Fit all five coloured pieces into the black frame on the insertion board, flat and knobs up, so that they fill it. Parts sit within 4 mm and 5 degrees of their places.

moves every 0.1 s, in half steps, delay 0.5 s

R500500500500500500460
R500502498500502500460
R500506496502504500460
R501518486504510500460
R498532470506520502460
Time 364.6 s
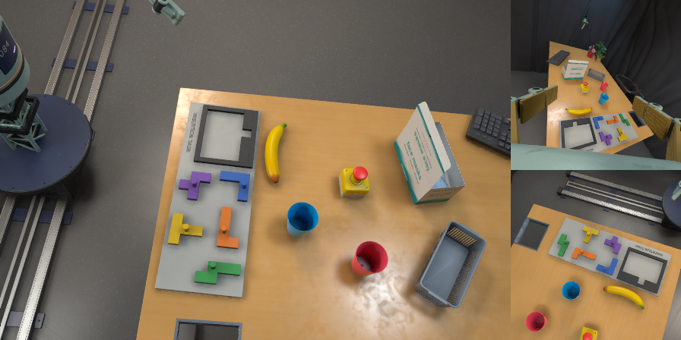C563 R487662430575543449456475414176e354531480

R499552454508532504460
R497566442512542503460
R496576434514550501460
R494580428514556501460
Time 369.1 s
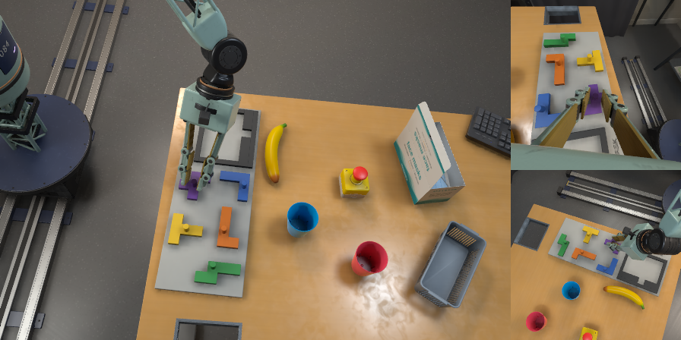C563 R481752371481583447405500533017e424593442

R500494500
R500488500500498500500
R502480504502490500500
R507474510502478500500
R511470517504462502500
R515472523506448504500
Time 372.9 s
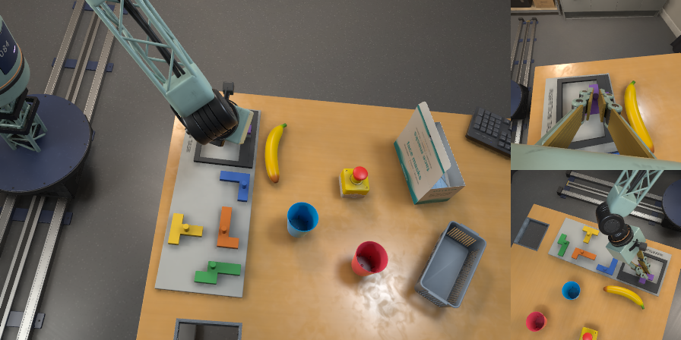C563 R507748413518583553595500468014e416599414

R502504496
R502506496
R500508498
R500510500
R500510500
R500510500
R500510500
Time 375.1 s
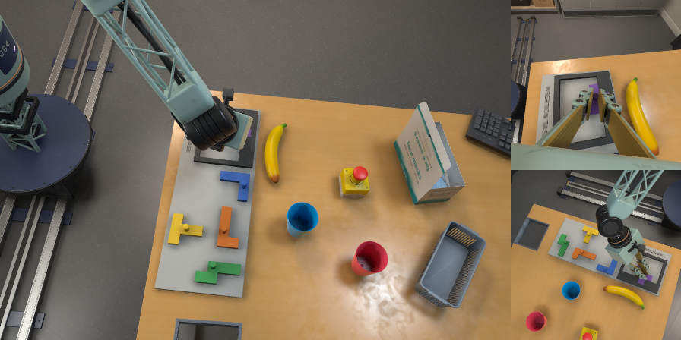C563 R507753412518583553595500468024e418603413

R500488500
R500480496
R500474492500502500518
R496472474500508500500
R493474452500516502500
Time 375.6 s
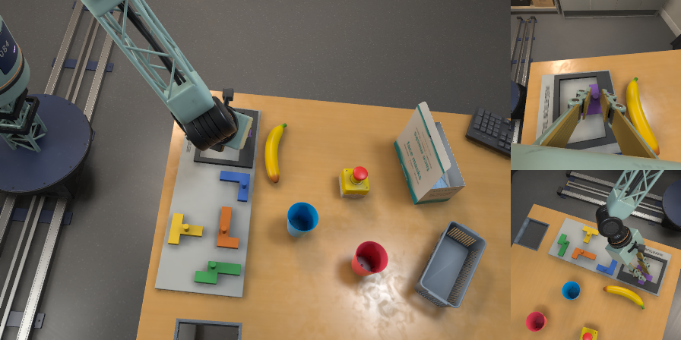C563 R507752413518583553595500468026e417603413

R489482422500524502500
R486488403500532502500
R483492389500536502500
R485494381500538500500
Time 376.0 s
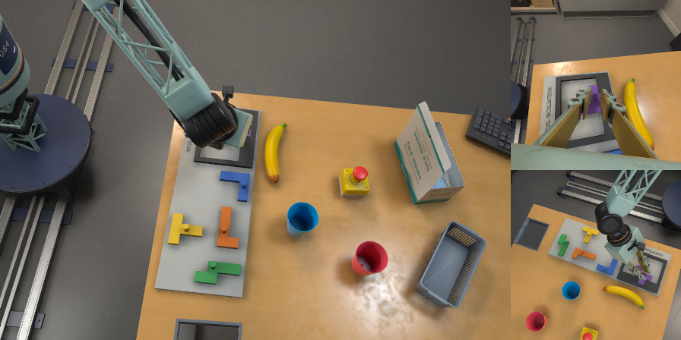C563 R507747410520583552594500465029e415599413

R485496379498540500500
R483496379498540500500
R483494379496538500500
R483496377496538498500
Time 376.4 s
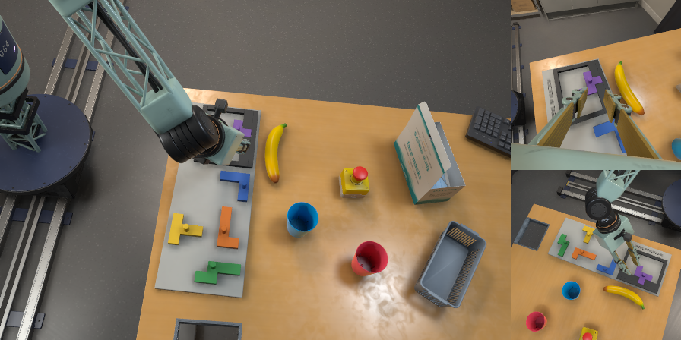C563 R504744391529583548584502446044e408597404

R483494381498540498500
R483494379498540498500
R485496379496538498500
R485498381496536496500
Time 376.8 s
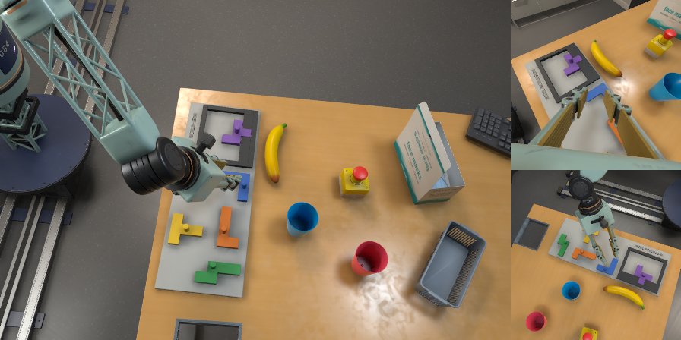C563 R500743362541583537563503423044e399597394

R485502389496534496500
R488506401496532496500
R494508428496524496500
R497508454496516496500
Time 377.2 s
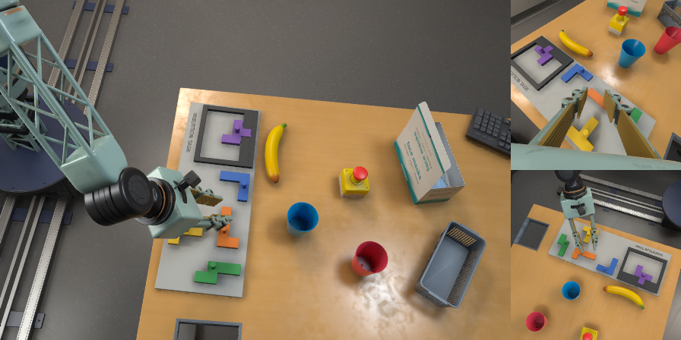C563 R497742339550583526543503410044e392599385

R501504478
R502502492
hold
R500500500498502500500
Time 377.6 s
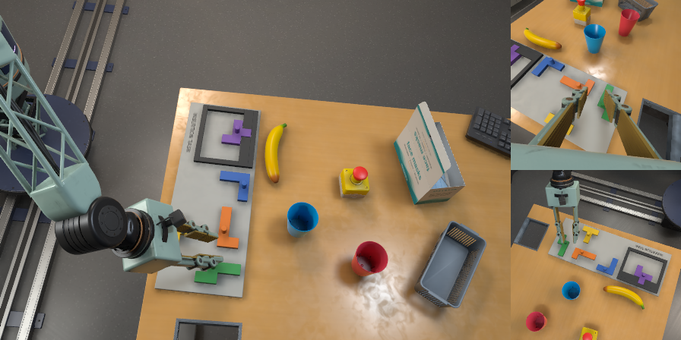C563 R494743317556582514522502402044e387602378

hold
hold
hold
R502510502
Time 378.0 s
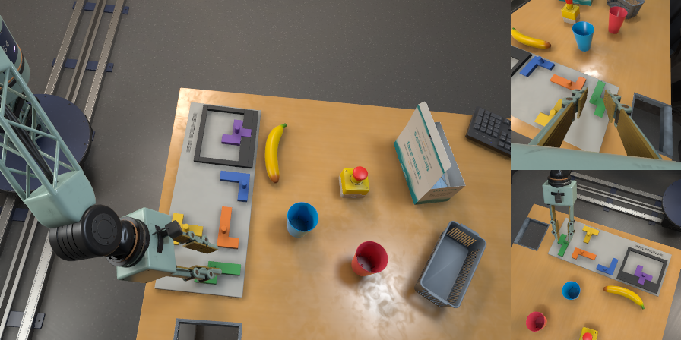C563 R494744315557581512519500402044e387603377

R504518502
R504526500
R504526500
R504526500
R504522502
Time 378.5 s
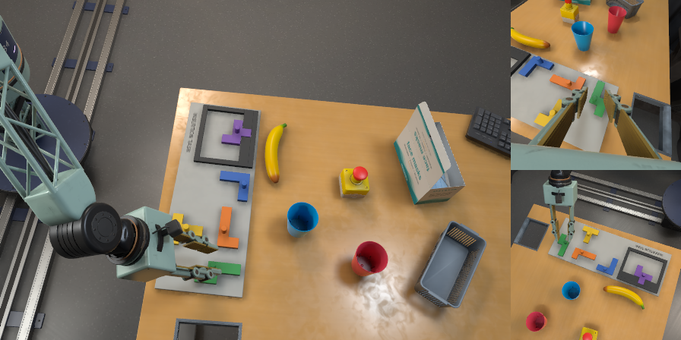C563 R494744315557582511519500402044e387602378

R502516500
R502512500
hold
hold
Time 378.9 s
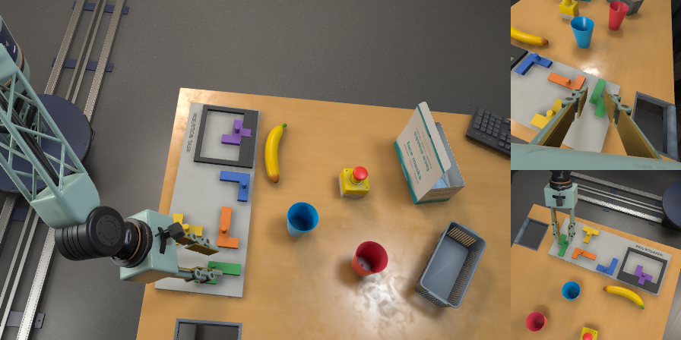C563 R495750315557582511519500402044e388606376

hold
R500500500500500500460
R500500500500500500460
R500500500500500500460
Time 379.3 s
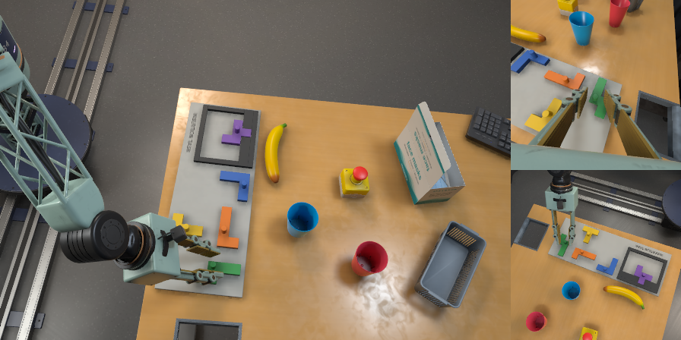C563 R496752315557582511519500402044e389608376

R500500500500500500460
hold
hold
hold
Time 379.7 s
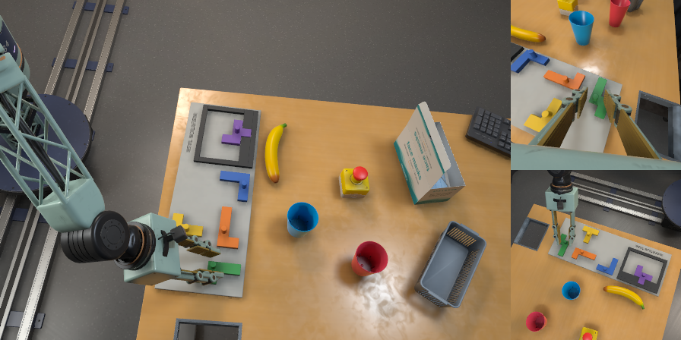C563 R496752316557582511519500402040e389608376

hold
hold
hold
R500494502
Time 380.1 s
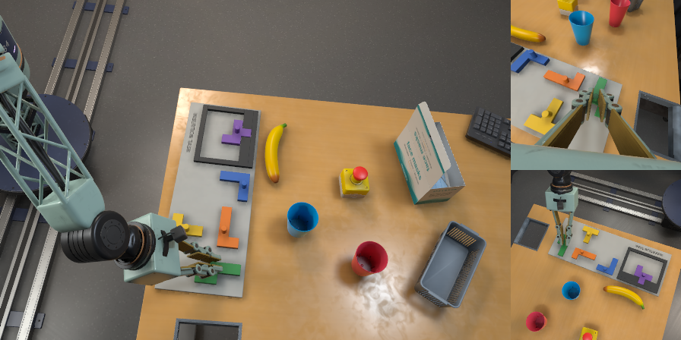C563 R496752316557582511519500402014e389608376

R500486504500502500500
R499474516502508502500
R500466534506516502500
R500460564508530504500
R499460590510542505500
R500462610510550507500
R499468620511554509500
R501482624511552509500
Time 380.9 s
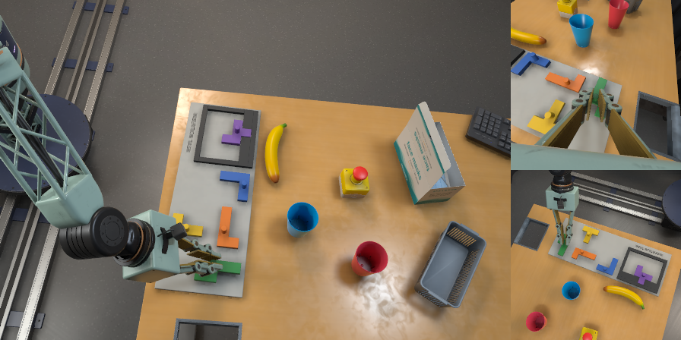C563 R496748319558581509513502401014e388602379

R501490626507552510500
R501498624505550510500
R497502626501550512500
R495508624499548510500
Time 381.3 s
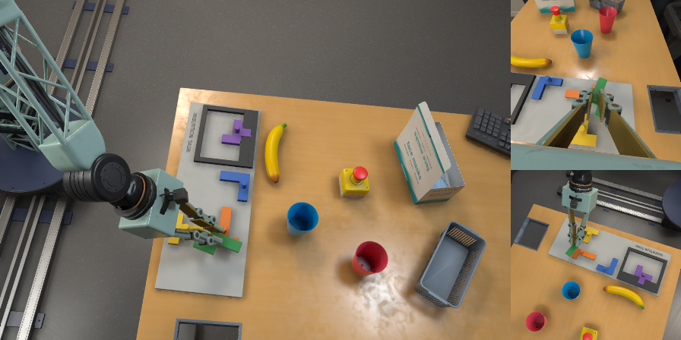C563 R495740337558582497482509402014e390583399

R493508625496546508500
R489514623494544508500
R491514621492544508500
R501518618490546505500
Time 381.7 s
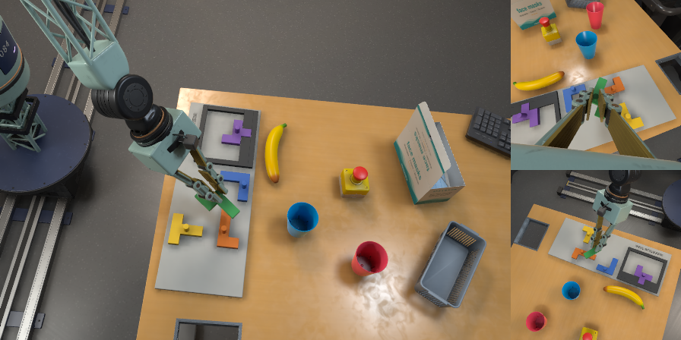C563 R496738365547585478442511419014e396571423

R497528620490546507500
R501530612490542505500
R502532606490540505500
R503530584490532503500
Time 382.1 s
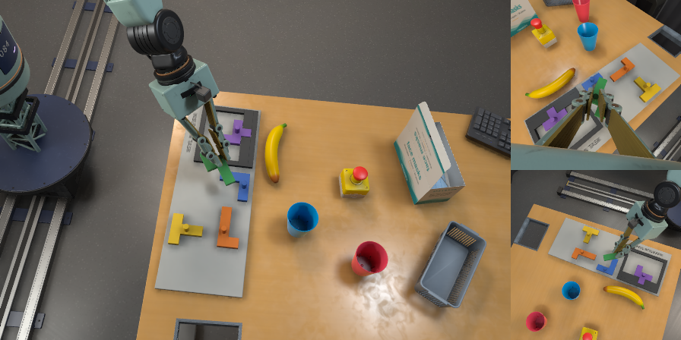C563 R495738388536586463421507439014e405568446

R503526558494522500500
R502516530496512498500
R503508512500504500500
hold
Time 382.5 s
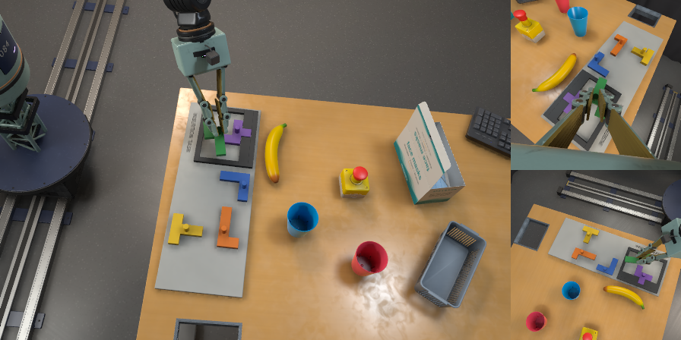C563 R494743412520584449406502467014e416574468

hold
hold
hold
R500500500
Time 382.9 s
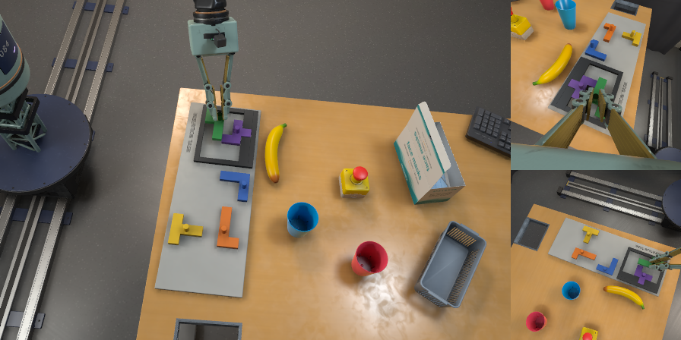C563 R495748423511581442402500481014e422580476

hold
hold
hold
R498502502
